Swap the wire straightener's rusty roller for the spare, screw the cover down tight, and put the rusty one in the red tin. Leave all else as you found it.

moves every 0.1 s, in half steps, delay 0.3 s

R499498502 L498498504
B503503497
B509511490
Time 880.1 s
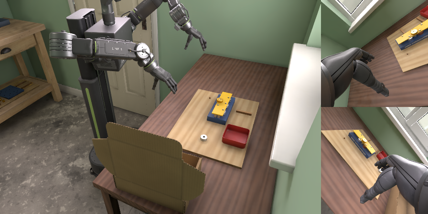C537 R500648481500600500598500479080t513490603i518589604m503590605r489590602l476588586e408585460 L544633558500600500402500521081t513510603i518411604m503410605r489410602l476412586e506576637

L501500503 B519521481
B528531472
B536538465
R504500505 B542544460
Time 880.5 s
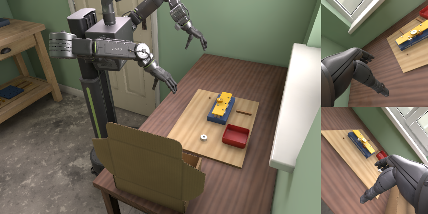C537 R500648481500600500597500477080t513490603i518589604m503590605r489590602l476588586e409585462 L545633557500600500403500523081t513510603i518411604m503410605r489410602l476412586e508576638

B545546457
B544546457
B541543460
B536538465
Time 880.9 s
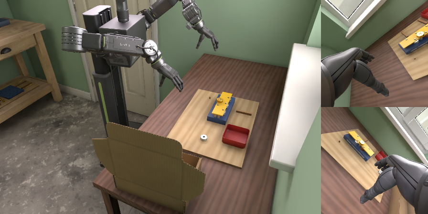C537 R510648487500600500594500466080t513490603i518589604m503590605r489590602l476588586e417585478 L564633557500600500406500534081t513510603i518411604m503410605r489410602l476412586e538576640

B528530472
B519521481
B509510491
hold
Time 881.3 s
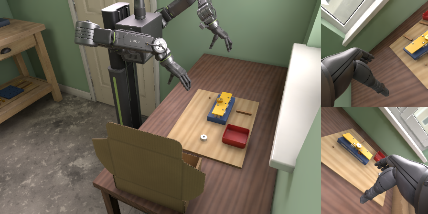C537 R518648489500600500590500457080t513490603i518589604m503590605r489590602l476588586e423585488 L578633554500600500410500543081t513510603i518411604m503410605r489410602l476412586e557576640

hold
hold
hold
hold
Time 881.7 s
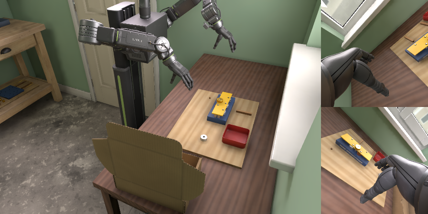C537 R520648490500600500589500455080t513490603i518589604m503590605r489590602l476588586e425585493 L581633553500600500411500545081t513510603i518411604m503410605r489410602l476412586e565576639

hold
hold
hold
hold
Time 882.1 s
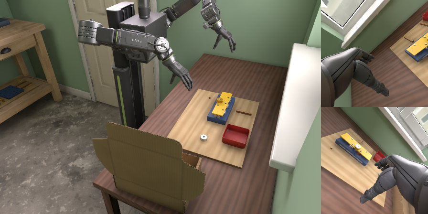C537 R520648490500600500589500455080t513490603i518589604m503590605r489590602l476588586e426585492 L581633553500600500411500545081t513510603i518411604m503410605r489410602l476412586e565576639

Rr500496501
Ri501500500m501500500r500476499l501487505
Ri502500500r501449481l504461502
Rm502500500r502450459l506447481
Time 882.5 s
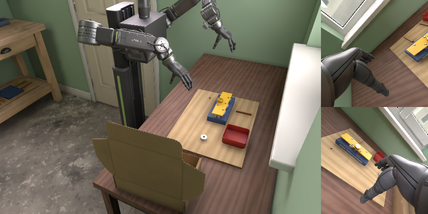C537 R519648489500600500589500455080t513490603i518589604m503590605r489590602l476588586e426585492 L581633553500600500411500545081t513510603i518411604m503410605r489410602l476412586e565576639

Rr503471456l505460461
Rr502493472l503483465
Rr500500490l501499483
Rr500501497
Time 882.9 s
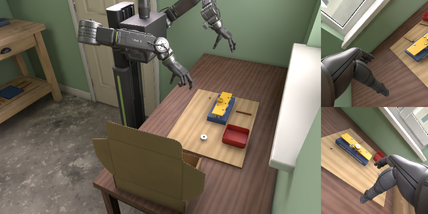C537 R520648489500600500589500455080t513490603i520589604m505590605r491535574l481539579e426585492 L581633553500600500411500545081t513510603i518411604m503410605r489410602l476412586e565576639

R499498502r500500499l501500498
R498498495501502498500
R498496478503504495500e487526491
R498496461505506491500l500500499e478554482
R500500444509506487500e473580474
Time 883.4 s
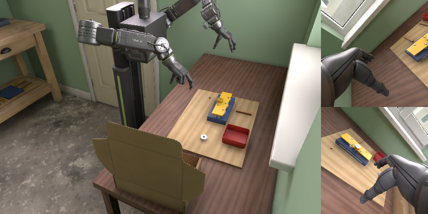C537 R520648489500600500589500455080t513489603i520589604m505590605r492534556l483532552e426585492 L581633553500600500411500545081t513510603i518411604m503410605r489410602l476412586e565576639

R504508437512504486500e476606467
R516522436515500485500e493624462
R536536449516492486500l500501499e516640456
R562548467515482488500e552644453
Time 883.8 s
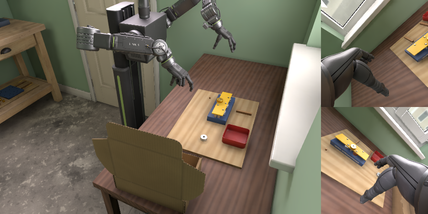C537 R520648482506600504588497452080t513489603i520589604m505590605r492533556l482532551e421597489 L581633553500600500411500545081t513510603i518411604m503410605r489410602l476412586e565576639

R590552496514470491500e586642452
R617550523506458497500e623618459
R636536551498448499500e648586467
R644518571490442502500e663550477
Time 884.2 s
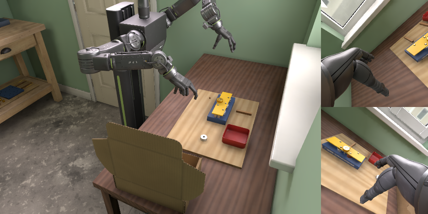C537 R525653474513598514589495455080t513489603i520589604m505590605r492533556l482533550e424615483 L581633553500600500411500545081t513510603i518411604m503410605r489410602l476412586e565576639

R638500581482442504500e664518489
R625486581475446505500e649494499
R603478574470452505500e630474507
R580476562473460504500e604468512
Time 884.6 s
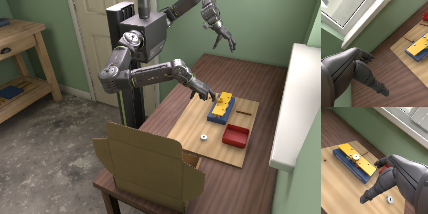C537 R550660481507598519599495486080t513489603i520589604m505590605r492533556l482533550e453633477 L581633553500600500411500545081t513510603i518411604m503410605r489410602l476412586e565576639

R555478545478472502500e573468511
R531484527487484500500
R513490514494492499500
hold
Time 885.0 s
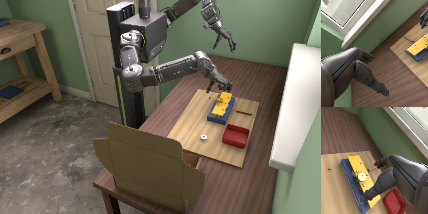C537 R567658493500600505599499515080t513489603i520589604m505590605r492533556l482533550e473628478 L581633553500600500411500545081t513510603i518411604m503410605r489410602l476412586e564576639

hold
hold
hold
hold
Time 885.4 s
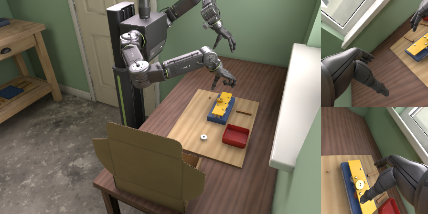C537 R570656495500600500598500520080t513489603i520589604m505590605r492533556l482533550e475627478 L581633553500600500411500545081t513510603i518411604m503410605r489410602l476412586e564576639

R498498504
R497496505
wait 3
R499522502t500501500i500497501m500499500
R499544502t500506501i500491501m500493500
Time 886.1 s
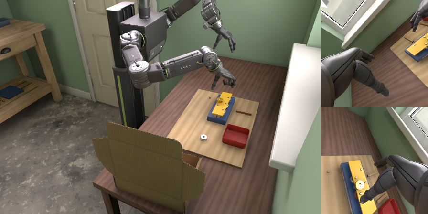C537 R570656495500600500598500520080t513489603i520589604m505590605r492533556l482533550e475627478 L581633553500600500411500545081t513510603i518411604m503410605r489410602l476412586e564576639

R498562504t500511501i500486501m500488500
R498562504t500515501i500488500m500488500
R498544504t500509501i500499500
Rt500514500i500495500m500494500r500500499l500500499
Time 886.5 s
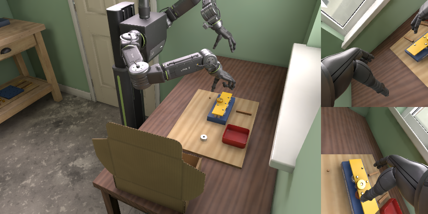C537 R570660495500600500598500520078t513493604i520582606m505585605r492533556l482533550e475628478 L581633553500600500411500545081t513510603i518411604m503410605r489410602l476412586e564576639

Rt500502500i500498500m500498500l500499500
Rt500501500i500497500m500497500l500499500
Ri500499500l500500501
R500498504r500500501
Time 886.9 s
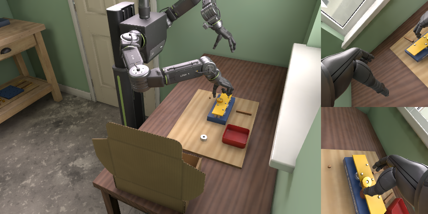C537 R570668495500600501598500520051t513509605i520573606m505574605r492533555l482533550e474631478 L581633553500600500411500545081t513510603i518411604m503410605r489410602l476412586e564576639

R504500514
R510504523
R515506532
R516506533
R509512525
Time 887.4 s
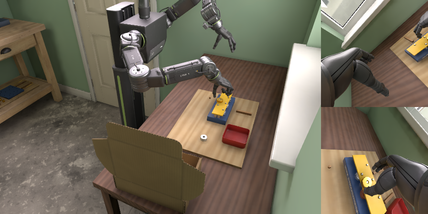C537 R570668496500600501598500520053t513507605i520572606m505573605r492533556l482533551e474631479 L581633553500600500411500545081t513510603i518411604m503410605r489410602l476412586e564576639

R504518514
R500526504
R498528499
R499520484500504500500
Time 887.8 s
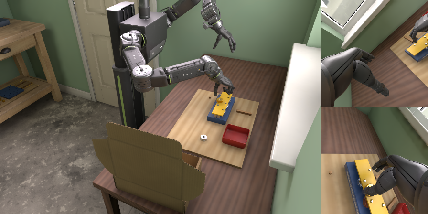C537 R573669500500600500598500520053t513507605i520572606m505573605r492533556l482533551e477632480 L581633553500600500411500545081t513510603i518411604m503410605r489410602l476412586e564576639

R503510468498508499500
R508500459498510499500
R512498461498510499500t498500499
R517498468500510500500t493502499
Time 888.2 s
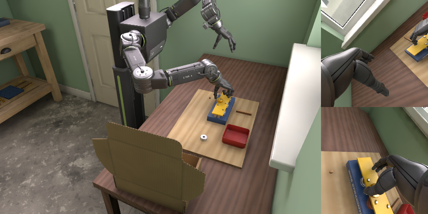C537 R573674500500600501598500520053t513507605i520572606m505573605r492533556l482533551e477634480 L581633553500600500411500545081t513510603i518411604m503410605r489410602l476412586e564576639

R525500477500510500500t491506500
R530498491500510500500t492510500
R533496506498510499500t495511500e531492510
R526496518498510499500t500512500
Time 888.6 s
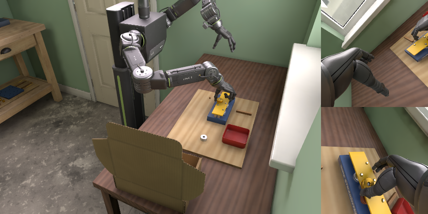C537 R574674494500600500599500514061t518499604i520572606m505573605r492533556l482533551e478634480 L581633553500600500411500545081t513510603i518411604m503410605r489410602l476412586e564576639

R519496528498510499500
R506496532500510500500t507508501
R496496534500510500500t509504501
R482498531500512500500t511499501
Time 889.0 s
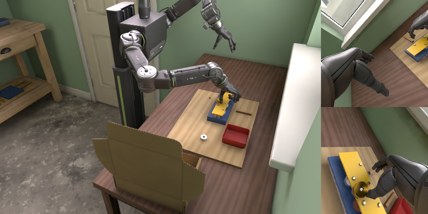C537 R579674492500600500600500508054t505505603i520572606m505573605r492533556l482533551e482634481 L581633553500600500411500545081t513510603i518411604m503410605r489410602l476412586e565576639

R472498524500512500500t511494501
R466500509500512500500t509490501
R466500491500510500500t505487501
R474500477500510500500t500489500
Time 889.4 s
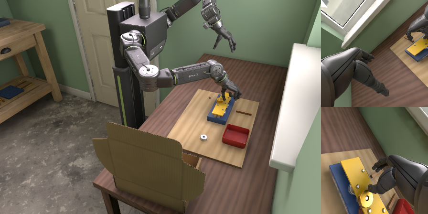C537 R580674497500600500600500502041t509518603i520572606m505573605r492533556l482533551e483633482 L581633553500600500411500545081t513510603i518411604m503410605r489410602l476412586e564576639

R482498470500510500500t497491500
R494500468500510500500t494493500
R506498467500510500500t493496500
R517498473500510500500t491501500
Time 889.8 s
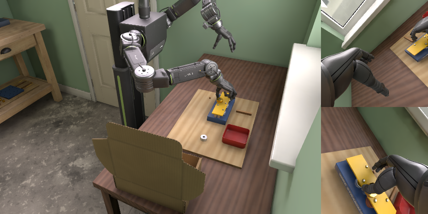C537 R574674496500600500600500494053t522507604i520572606m505573605r492533556l482533551e477633480 L581633553500600500411500545081t513510603i518411604m503410605r489410602l476412586e564576639

R525498482500510500500t490505500
R530498495500510500500t491509500
R532498508500510500500t495511500
R526498520498510499500t501511500
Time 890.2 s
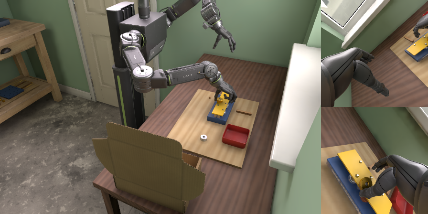C537 R574674491500600500599500489063t518497604i520572606m505573605r492533556l482533551e478633480 L581633553500600500411500545081t513510603i518411604m503410605r489410602l476412586e564576639

R516496529498510499500t505510501
R505496534498510499500t509508501
R492498537500510500500t512503502
R481498533500512500500t514498502
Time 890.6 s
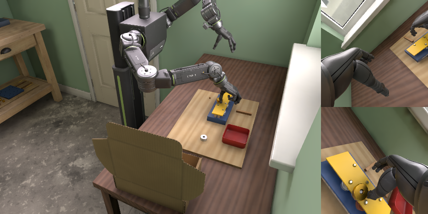C537 R580674491500600500598500482054t502506603i520572606m505573605r492533556l482533551e483634482 L581633552500600500411500545081t513510603i518411604m503410605r489410602l476412586e565576639

R468500522500512500500t512491502
R464502504500512500500t509487501
R466500487500510500500t504486500e472496490
R475500475500510500500t500488500e480492492
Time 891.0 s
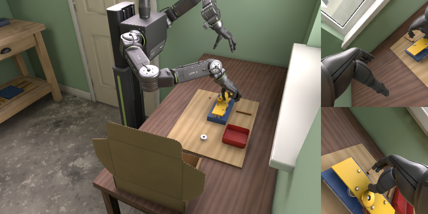C537 R580673495500600500597500477040t510520604i520572606m505573605r492533556l482533551e483634482 L581633553500600500411500545081t513510603i518411604m503410605r489410602l476412586e564576639

R484498469500510500500t496491500
R496498469500510500500t495495500
R507498470500510500500t493499500
R518498478500510500500t492504500
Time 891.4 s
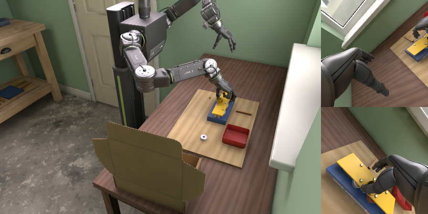C537 R574674494500600500595500470056t522504604i520572606m505573605r492533556l482533551e478633480 L581633553500600500411500545081t513510603i518411604m503410605r489410602l476412586e564576639

R525498486500510500500t491508500
R530498498500510500500t493512500
R532498508500510500500t499512500
R522496514t504511500
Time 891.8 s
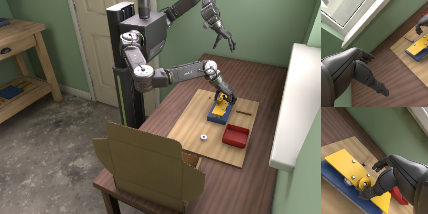C537 R574674489500600500594500465065t517495604i520572606m505573605r492533556l482533551e478633480 L581633553500600500411500545081t513510603i518411604m503410605r489410602l476412586e564576639

R511496513t508509501
Rt510505501
Rt511501501
Rt510498501
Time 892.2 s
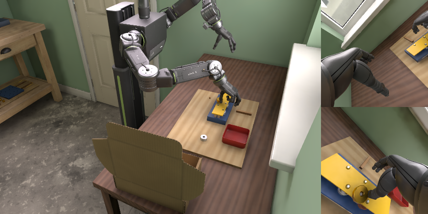C537 R579674488499600500592501460051t504509603i520572606m505573605r492533556l482533551e484633482 L581633552500600500411500545081t513510603i518411604m503410605r489410602l476412586e564576639

Rt510495501
R502500510498502499500t509493501
R501500519498506499500t508491501
R500500530500508500500t506490501
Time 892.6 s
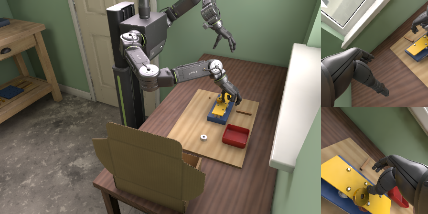C537 R579673488500600500592501460045t510514604i520572606m505573605r492533556l482533551e484633482 L581633553500600500411500545081t513510603i518411604m503410605r489410602l476412586e564576639

R493500535500510500500t505488500
R483500532500510500500t503486500
R473500522500510500500t499486499
R466500509500510500500t497490499
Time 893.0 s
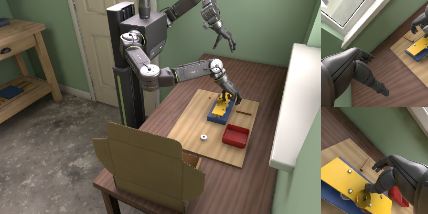C537 R580673490500600500591500457045t516515604i520572606m505573605r492533556l482533551e485633482 L581633553500600500411500545081t513510603i518411604m503410605r489410602l476412586e564576639

R467500494500510500500t495496500
R473498483500510500500t495503500
R482498475500510500500t496506501
R490498472500510500500t496507500
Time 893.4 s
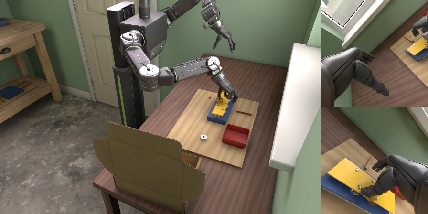C537 R575674494500600500587500451059t518500604i520572606m505573605r492533556l482533551e482634481 L581633553500600500411500545081t513510603i518411604m503410605r489410602l476412586e564576639

R501498471500510500500t496508500
R512498473500510500500t496511500
R523498478500510500500t497512500
R530498491500510500500t501513500e533490510
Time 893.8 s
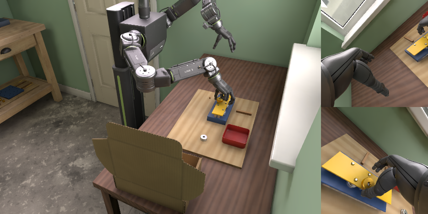C537 R572674491500600500585500447060t516499604i520572606m505573605r492533556l482533551e480634480 L581633553500600500411500545081t513510603i518411604m503410605r489410602l476412586e564576639

R531498505498510499500t504512501e535488511
R526496518498510499500t507509501e536486512
R518496530498510499500t509505501e530490511
R507498533500512500500t510500501e520488508
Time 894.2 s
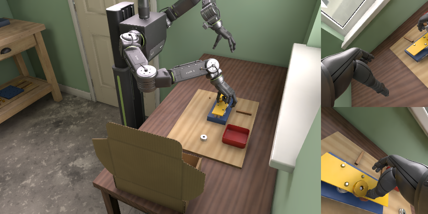C537 R575674486500600501581501442055t506505603i520572606m505573605r492533556l482533551e482633481 L581633552500600500411500545081t513510603i518411604m503410605r489410602l476412586e564576639

R495498536500512500500t509495501e512484504
R482500531500512500500t507490501e501478498
R469500520500510500500t504488501e492472494
R464498504500510500500t500488500e481472490
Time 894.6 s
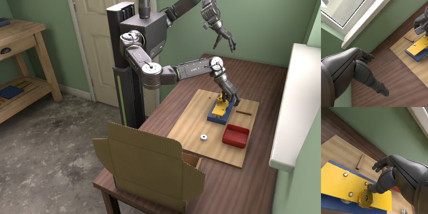C537 R579673489500600500578500437041t511519604i520572606m505573605r492533556l482533551e487631483 L581633553500600500411500545081t513510603i518411604m503410605r489410602l476412586e564576639

R467496490500510500500t497490500e482472491
R472498481500510500500t494493499e486480493
R481498472500510500500t493497499e489482494
R490498468499510502500t491501499e496486498
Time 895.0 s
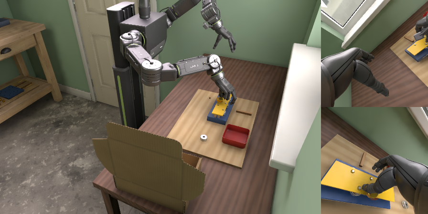C537 R575673493500600500573500432050t520509605i520572606m505573605r492533556l482533551e486626482 L581633553500600500411500545081t513510603i518411604m503410605r489410602l476412586e564576639

R503498468499510502500t491504500e506486501
R515498472500510500500t492507500e518488509
R525498482500510500500t496509500e526486511
R530498495500510500500t501509500e531486514
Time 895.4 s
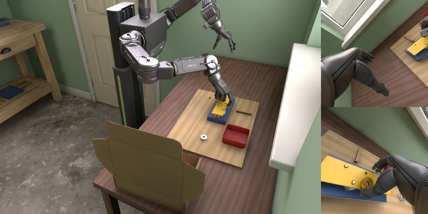C537 R571673489500600500569500428062t517498604i520572606m505573605r492533556l482533551e483623481 L581633553500600500411500545081t513510603i518411604m503410605r489410602l476412586e564576639

R529496509498510499500t505509501e535486516
R526496520498510499500t509507501e538490518
R517496532498510499500t512504502e532484517
R507498538500510500500t514499502e527484514
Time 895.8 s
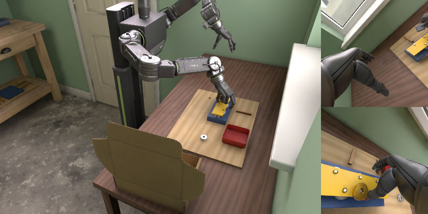C537 R574674484500600501564501424056t503503603i520572606m505573605r492533556l482533551e486621482 L581633552500600500411500545081t513510603i518411604m503410605r489410602l476412586e564576639

R492498537500512500500t514493502e513476509
R477500531500512500500t511487501e503472504
R467500516498512499500t505485500e496474500
R462498503500510500500t500486500e490474497
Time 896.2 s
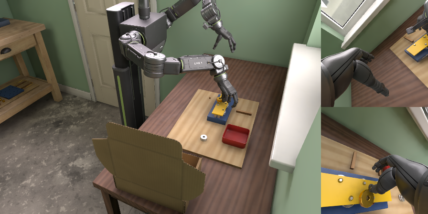C537 R577673487500600500560500420039t509520603i520572606m505573605r492533556l482533551e490618484 L581633553500600500411500545081t513510603i518411604m503410605r489410602l476412586e564576639

R467498490500510500500t497490500e484474496
R474498480500510500500t495494500e486478497
R484500474500510500500t494498500e494488499
R493498469499510502500t493503500e501488503
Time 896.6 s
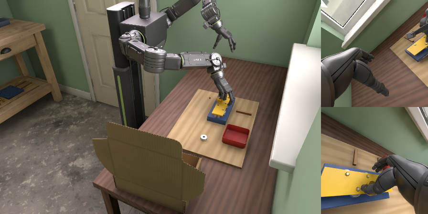C537 R573673491500600500554500416053t522506604i520572606m505573605r492533556l482533551e490613484 L581633553500600500411500545081t513510603i518411604m503410605r489410602l476412586e564576639

R504498471499510502500t492506500e508486506
R516498474500510500500t492510500e519486512
R526498484500510500500t497512500e527488517
R531498496500510500500t503512500e536490521
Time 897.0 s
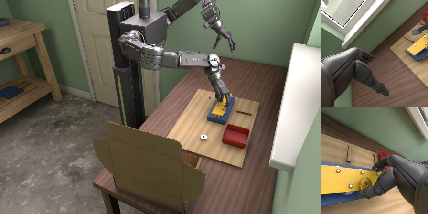C537 R570673488500600500549500413064t518495604i520572606m505573605r492533556l482533551e488610484 L581633553500600500411500545081t513510603i518411604m503410605r489410602l476412586e564576639

R530496511500512500500t508510501
R526498520498510499500t511506501
R517498520t511499501
Rt507494501
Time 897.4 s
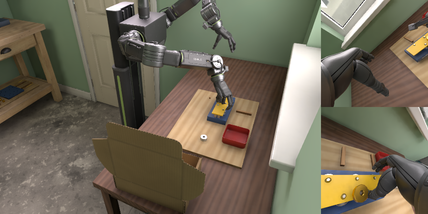C537 R572673483500600500544500410054t503506603i520572606m505573605r492533556l482533551e491608486 L581633552500600500411500545081t513510603i518411604m503410605r489410602l476412586e564576639

Rt504493501
Rt501493501
Rt499493500
Rt497494500
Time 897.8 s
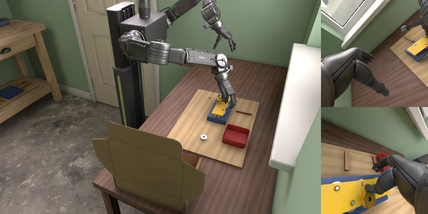C537 R576673486500600500540500408046t515514604i520572606m505573605r492533556l482533551e495607488 L581633553500600500411500545081t513510603i518411604m503410605r489410602l476412586e564576639

R497498510500502500500t496494500
R494498520500506500500t495494500e511494508
R489498526500508500500t494494499e512486511
R477498526500508500500t493495499e508474511
